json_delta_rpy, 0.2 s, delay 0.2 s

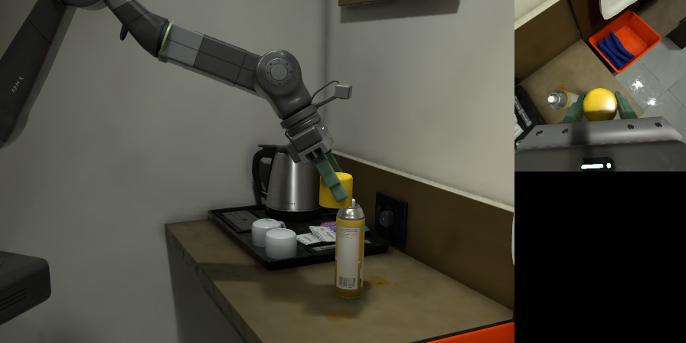R 278 -680 243, 9 -50 -86, -98 -19 0, 53. Camera -651 -919 476, 90 38 -21, 39 -92 0

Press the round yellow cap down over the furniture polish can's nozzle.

{"arm": {"position": {"x": 8.3, "y": 0.2, "z": -0.4}, "grip": 0.45}}
